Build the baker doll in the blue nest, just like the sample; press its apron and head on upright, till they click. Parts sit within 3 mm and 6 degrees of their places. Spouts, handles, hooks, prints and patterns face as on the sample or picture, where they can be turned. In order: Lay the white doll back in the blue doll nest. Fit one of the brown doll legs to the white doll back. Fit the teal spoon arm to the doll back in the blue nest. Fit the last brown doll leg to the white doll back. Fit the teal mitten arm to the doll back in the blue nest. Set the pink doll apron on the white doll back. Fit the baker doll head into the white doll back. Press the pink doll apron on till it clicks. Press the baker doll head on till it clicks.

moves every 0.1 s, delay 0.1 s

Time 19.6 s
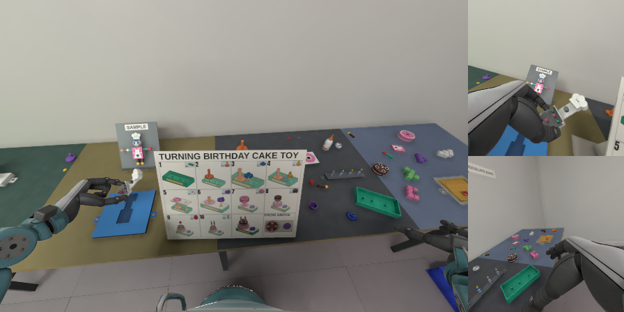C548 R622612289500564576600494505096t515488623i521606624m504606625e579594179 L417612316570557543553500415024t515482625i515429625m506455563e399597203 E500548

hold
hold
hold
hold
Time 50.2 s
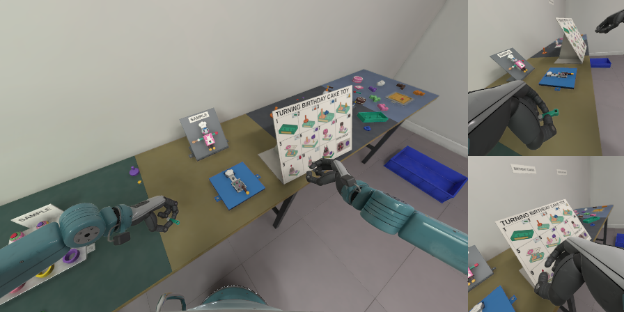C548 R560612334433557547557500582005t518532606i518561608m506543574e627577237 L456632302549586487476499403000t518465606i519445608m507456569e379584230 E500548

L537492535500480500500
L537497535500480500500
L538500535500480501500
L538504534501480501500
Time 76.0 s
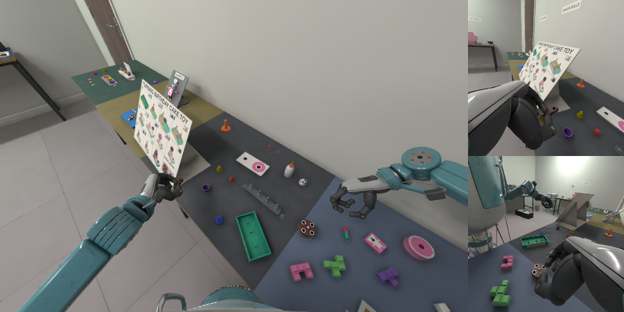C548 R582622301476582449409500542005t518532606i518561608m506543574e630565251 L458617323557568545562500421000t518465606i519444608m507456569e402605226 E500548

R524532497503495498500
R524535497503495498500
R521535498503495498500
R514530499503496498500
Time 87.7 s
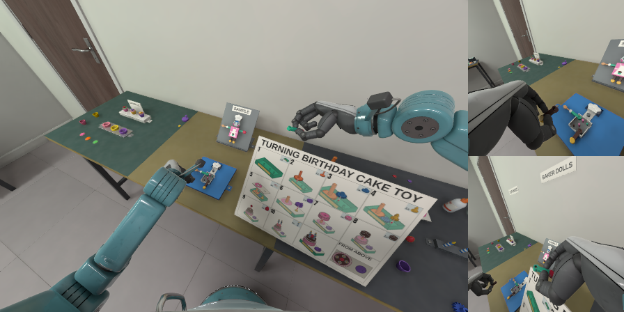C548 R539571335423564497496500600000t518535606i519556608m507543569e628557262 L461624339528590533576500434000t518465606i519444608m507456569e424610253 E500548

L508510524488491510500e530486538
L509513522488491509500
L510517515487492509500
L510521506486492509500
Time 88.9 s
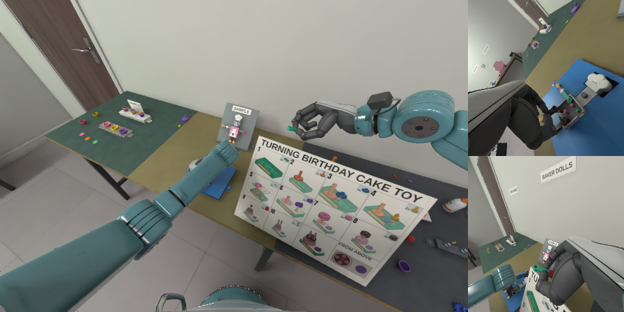C548 R539571334423564497496500600000t518535606i519556608m507543569e628557262 L468645344492598484592501462000t518465606i519444608m507456569e453593282 E500548

hold
hold
hold
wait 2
L500502500501501501500
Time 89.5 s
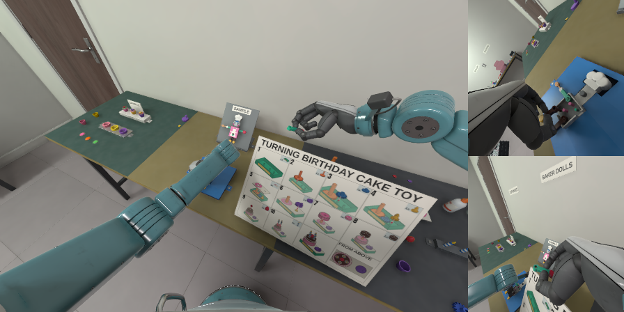C548 R539571335423564497496500600000t518535606i519556608m507543569e628557262 L468645344492598483593501462000t518465606i519444608m507456569e453593283 E500548

L499504500502502502500e495502499
L499505500502502501500e494500500
L500504500e496499501
L500503500e498498502
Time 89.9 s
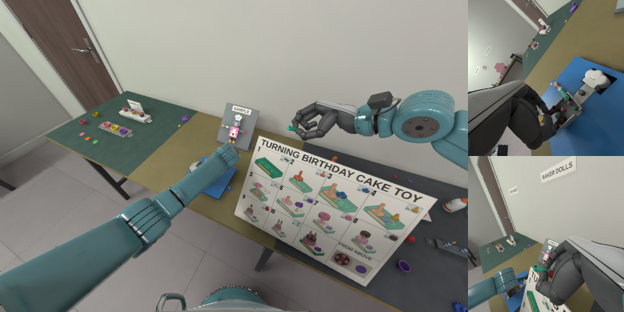C548 R539571335423564497496500600000t518535606i519556608m507543569e628557262 L467647344490598485592503460000t518465606i519444608m507456569e452593283 E500548

L500504500e498498503
Le498498503
L500501500
hold
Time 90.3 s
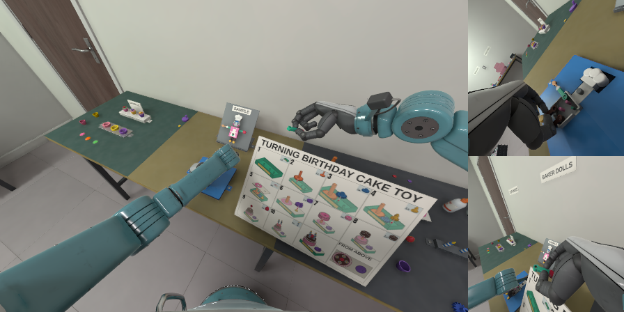C548 R539571335423564497496500600000t518535606i519556608m507543569e628557262 L467648344490598485592503460000t518465606i519444608m507456569e451593284 E500548

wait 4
Li500501500
Lt501500500i500501500
Lt500501500i500499500
Lt500502500i500498500
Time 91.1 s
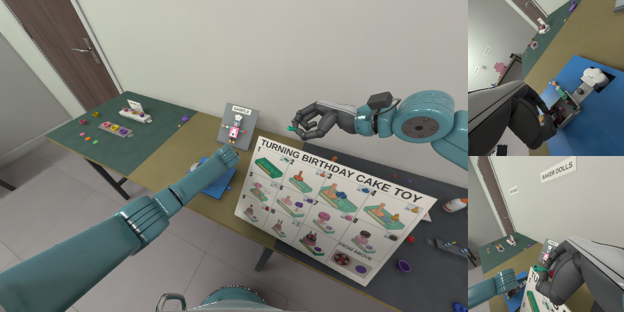C548 R539571335423564497496500600000t518535606i519556608m507543569e628557262 L467648344490598485592503460000t518465606i519444608m507456569e451593284 E500548

Lt500503500i500497500
Lt500503500i500497500
Lt500502500i500496500m500500502
Lt499500500i499497500m500500503
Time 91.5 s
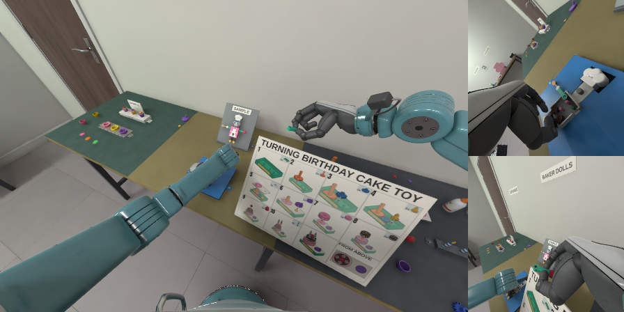C548 R539571335423564497496500600000t518535606i519556608m507543569e628557262 L467648344490598485592503460004t518468606i519441608m507456569e451593284 E500548

Lm500500504
hold
hold
R493491499500502499500 L500492500501500500500e492498503
R485482498500504497500 L499484500503500499500m500500501e485498504
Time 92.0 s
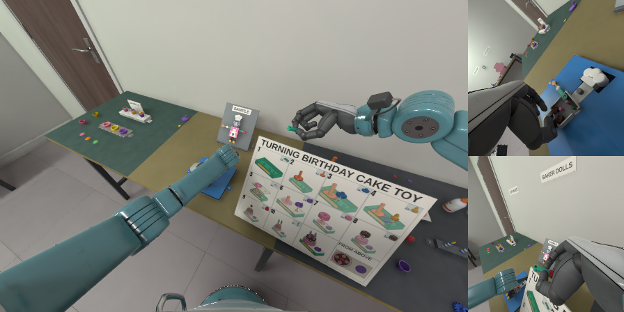C548 R539571335423564497496500600000t518535606i519556608m507543569e628557262 L468648344490598485592503460005t517468606i518438608m507457573e451593284 E500548

R474475493500506495500 L498484499508500496500e479504498
R466474486500508495500 L497489497512500494500
R460477479500509495500 L495491496515500493500
R456483476500509494500 L493490497517501493500
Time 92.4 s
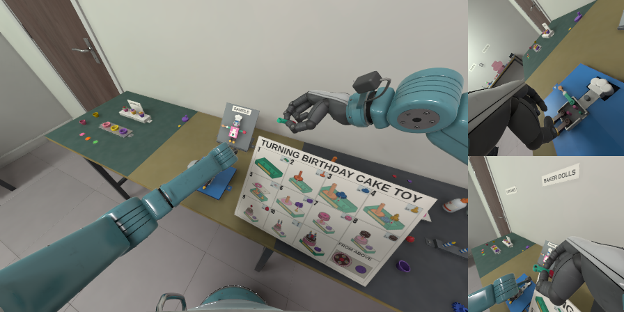C548 R529563332427568503505500600000t518535606i519556608m507543569e623557271 L467642344495600496592503460005t517468606i518438608m507457574e443594283 E500548

R453490475499508494500 L491491498517501493500
R452497476499508495500 L489493497517500493500
R452508482499508495500 L488494497517500492500
R452518490499508495500e439498534 L487495497517501492500
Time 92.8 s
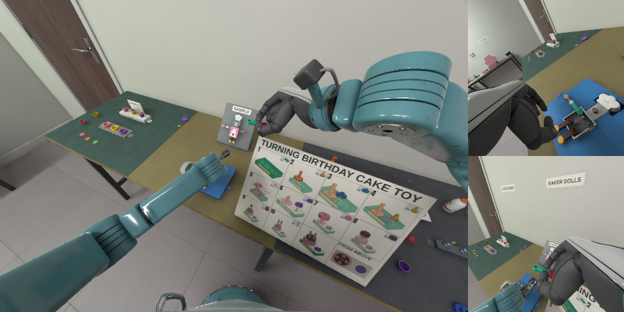C548 R510558322434574511517500599000t518535606i519556608m507543569e604555291 L464638344505598521592504461005t517468606i518438608m507457574e431600275 E500548

R457529501499507496500 L485496498517501493500
R464536510499507496500 L483497498517500493500
R473541518499506496500 L482497498517500492500
R478543523499506496500e477516501 L480498497518501492500
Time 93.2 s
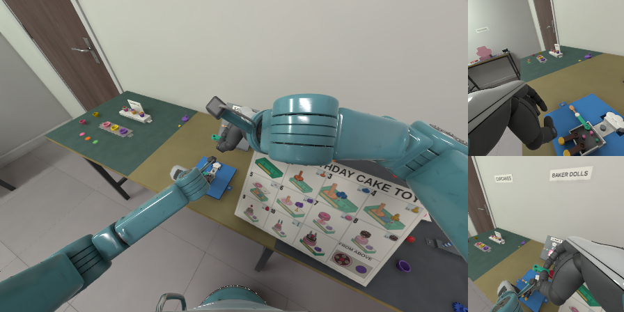C548 R492569321440578517528500596000t518535606i519556608m507543569e581557301 L458636344516588544592503461005t517468606i518438608m507457574e419604265 E500548

R484544525499506496500e484515499 L477498498518501493500
R488545526499505497500e487516497 L473498498517501493500
R492546527499505498500e490518496 L468498498515501494500
R494547527499505498500e490517495 L464496498512500495500
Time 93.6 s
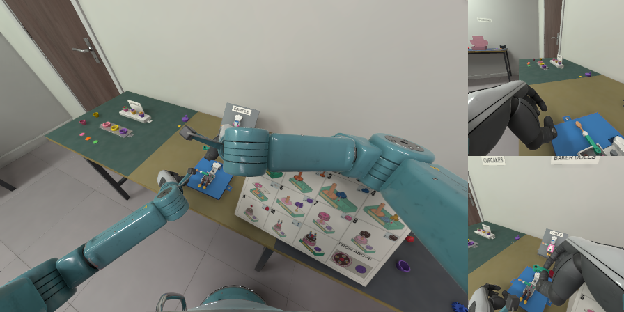C548 R485588332446582521536499593000t518535606i519556608m507543569e573564301 L449634344525572565592503460005t517468606i518438608m507457574e406603254 E500548

R496548526499504498500e490517495 L468495499507500497500
R497548524499504498500e490517494 L476494500
R499550523499504498500e489518493 L487497500
R499550521499503498500e488518492
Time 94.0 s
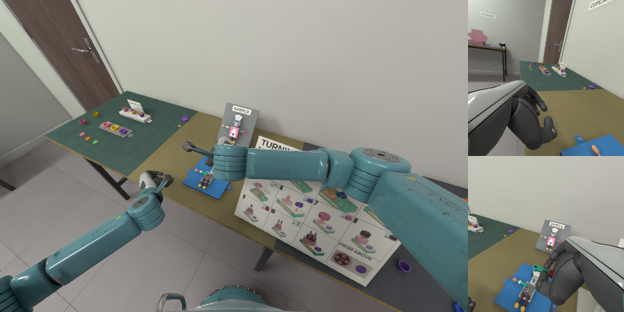C548 R482607343451584523542499591000t518535606i519556608m507543569e568571299 L436632344529563572592503460005t517468606i518438608m507457574e396598247 E500548

R500551517499503498500e488519491
R501551515e487518490
R501550511500502499500e487517489
R501547508e486516489
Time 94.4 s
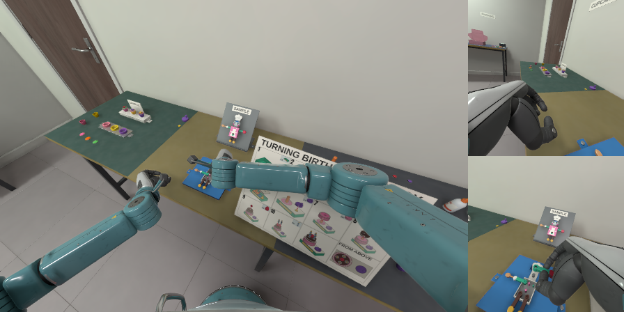C548 R482629350454586524545499589000t518535606i519556608m507543569e562578296 L435632344529563572592504460005t517468606i518438608m507457574e395598246 E500548

R501539504499501500500e488515490
R502529502499501500500e491511492
R501516500e495506496
hold
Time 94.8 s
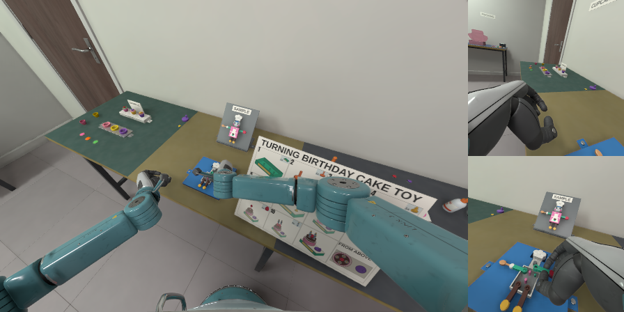C548 R482645352455586524547500588000t518535606i519556608m507543569e557584292 L435632344529563572592504460005t517468606i518438608m507457574e395598247 E500548

hold
hold
hold
R500500501
hold
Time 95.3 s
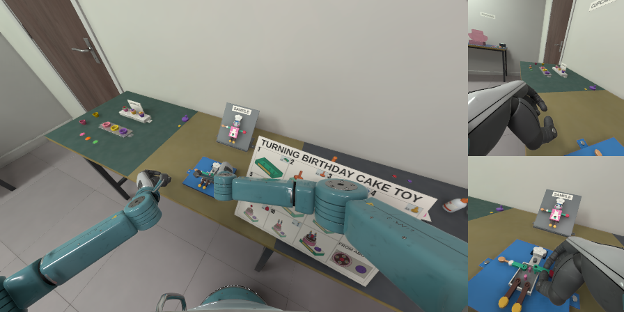C548 R482647352455586524547500588000t518535606i519556608m507543569e556585291 L435632344529563572592504460005t517468606i518438608m507457574e395598247 E500548

hold
hold
R500502500
R500504500
R500506500
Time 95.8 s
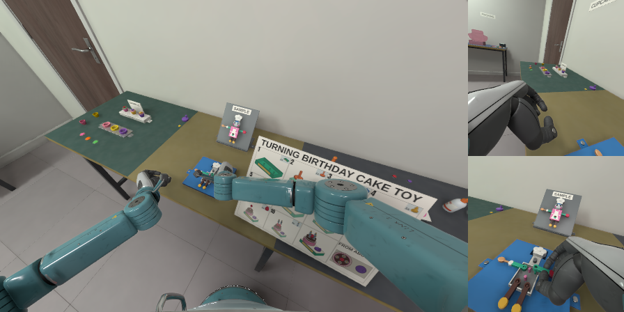C548 R482647353455586524547500588000t518535606i519556608m507543569e556585291 L435632344529563572592504460005t517468606i518438608m507457574e395598247 E500548

R500506500
R501505500
R501504500
R500504500
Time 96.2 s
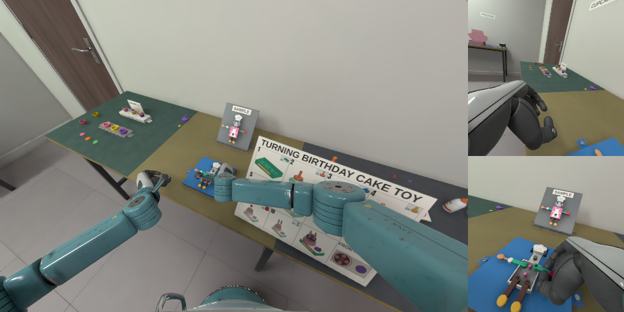C548 R482649353455586524547500588000t518535606i519556608m507543569e555586290 L435632344529563572592504460005t517468606i518438608m507457574e395598247 E500548

hold
R500501500
hold
hold
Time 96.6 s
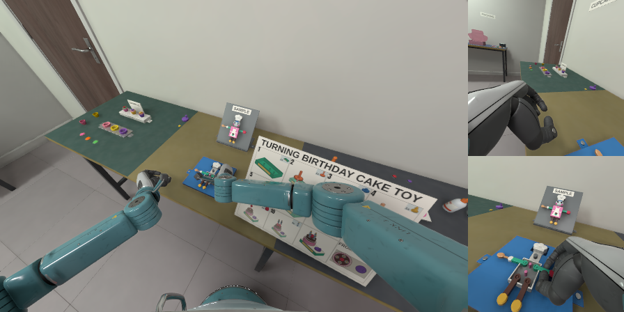C548 R482650352455586524547500588000t518535606i519556608m507543569e555586290 L435632344529563572592504460005t517468606i518438608m507457574e395598247 E500548

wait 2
Rt500501500i500499500
Rt501500500i500499500
Rt500499500i500501500
Rt500498500i500502500
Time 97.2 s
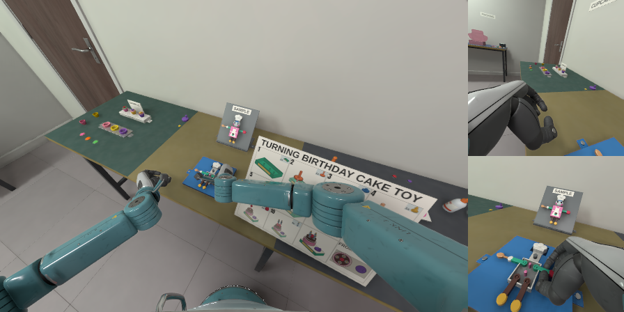C548 R482650353455586524547500588000t518535606i519556608m507543569e555586290 L435632344529563572592504460005t517468606i518438608m507457574e395598247 E500548

Rt500497500i500503500
Rt500497500i500503500
Ri499504500m500500502
Rt499500500m500500503
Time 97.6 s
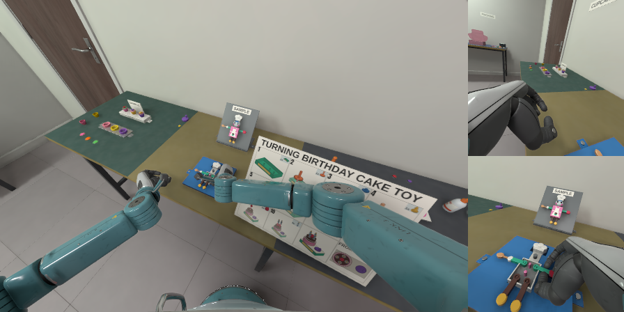C548 R482650353455586524547500588004t518532606i519559608m507543569e555586290 L435632344529563572592504460005t517468606i518438608m507457574e395598247 E500548

Rm500500504
hold
hold
R500489500 L502491499500503500500
R500477499 L504481498499507500500
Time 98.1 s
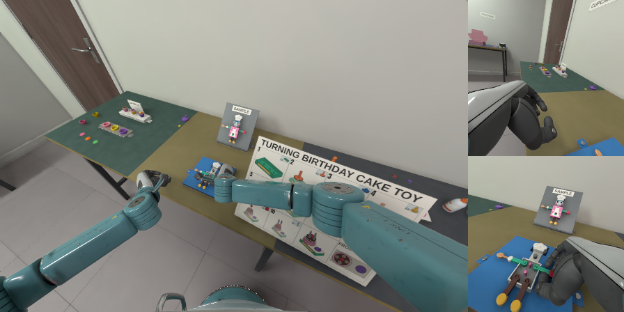C548 R482650353455586524547500588005t517532606i518562608m507543573e555586290 L435632344529563572592504460005t517468606i518438608m507457574e395598247 E500548

R500465497500501502500e513487510 L506471497499511500500
R500457494501502502500m500500501e515485511 L507465496500513499500
R501451492502502503500e516486510 L508459496500515499500
R501449490502502504500e514487508 L509456495499517500500
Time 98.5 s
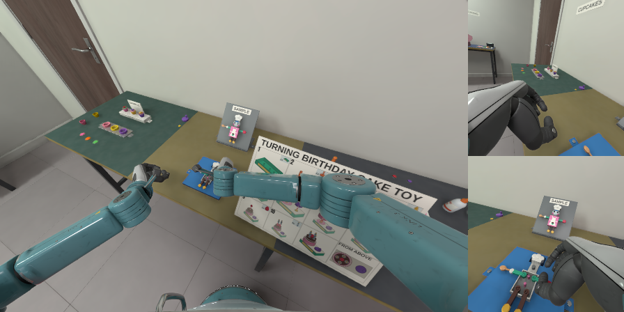C548 R482637351454585526548500588005t517532606i518562608m507543573e560582294 L437621342539563567585503448005t517468606i518438608m507457574e388592247 E500548

R501448489502503504500e512486507 L510454495499518500500
R501448488503503504500e508485507 L510454495499517499500
R501448489503503504500e506485508 L510455495499517499500
R503448489502503504500e505485508 L510455496499517500500
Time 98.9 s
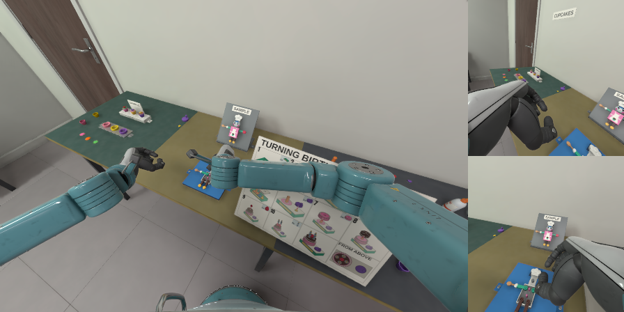C548 R483615347450581531552499586005t517532606i518562608m507543574e565576297 L442602340554564555570502429005t517468606i518438608m507457574e378578249 E500548

R506449489502503504500e506485507 L510455496499517500500
R512450490503503504500e509484506 L510455496499517500500
R521454491504504504500e517485504 L510459496499516500500
R529458493503504505500e524487501 L509464497499514499500
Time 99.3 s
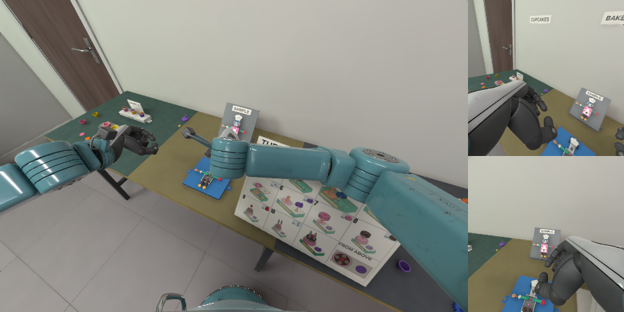C548 R486592342447577536555499583005t517532606i518562608m507543574e569569300 L447582337566564539551501414005t517468606i518438608m507457574e372564251 E500548

R538464496503503505500e533490497 L507472498500511499500
R544471497503503504500e540492493 L505480498500508500500
R548476498503503504500e543493489 L502489499
R548478499503503504500e545492485
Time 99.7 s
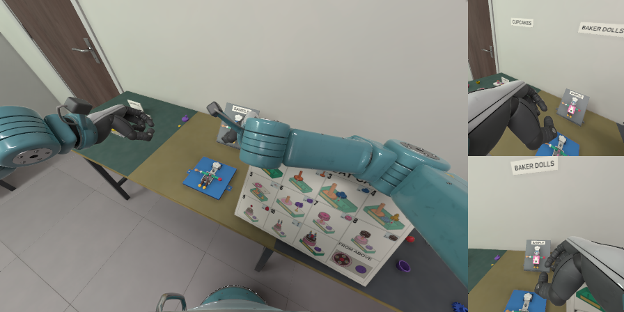C548 R501577340444571543560499580005t517532606i518562608m507543574e582565299 L450570336572564527535500406005t517468606i518438608m507457574e371558253 E500548

R545481500502503504500e542492483
R540483500502503503500e537492482
R532487500502502503500
R523490500
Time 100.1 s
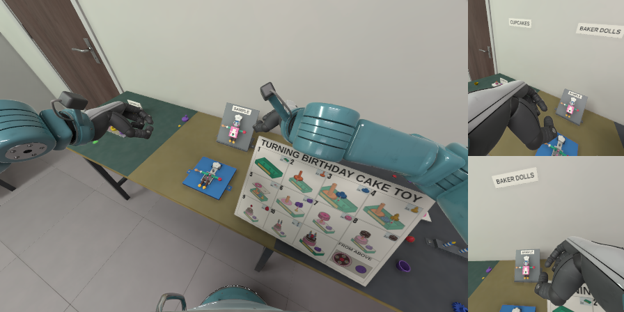C548 R520568340442566548563500578005t517532606i518562608m507543574e599561292 L450569336572564527535500406005t517468606i518438608m507457574e371557253 E500548

R512495500501501501500
hold
hold
hold
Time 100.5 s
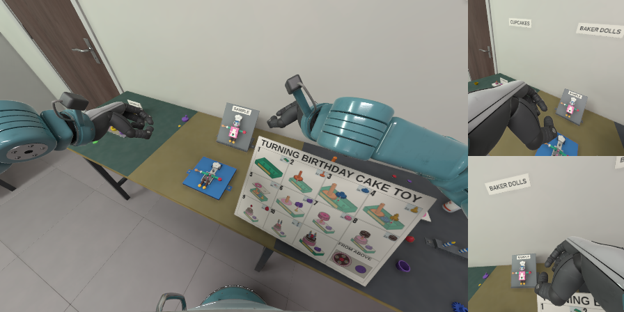C548 R526565340441564550564500577005t517532606i518562608m507543574e605561288 L450569336572564527535500406005t517468606i518438608m507457574e371557253 E500548

B499499499
B494491494
B487480486
B481471479
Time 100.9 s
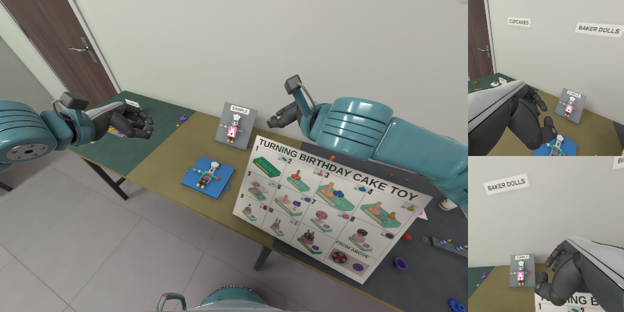C548 R526565340441564549564500577005t517532606i518562608m507543574e605561289 L451570336572564527535500406005t517468606i518438608m507457574e371557252 E500548

B480471479
L501500499 B486480485
B494490493
B497486492
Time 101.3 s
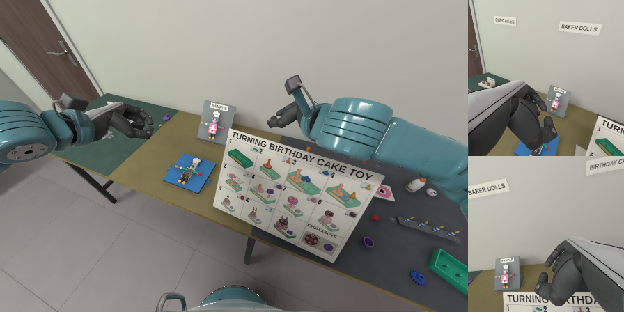C548 R526565340441564550564500577005t517532606i518562608m507543574e604561290 L450569336571565527535501406005t517468606i518438608m507457574e369557253 E500548

R499501502 B494472484
L505498499500501500500 B490459476
B488455473
B490459476
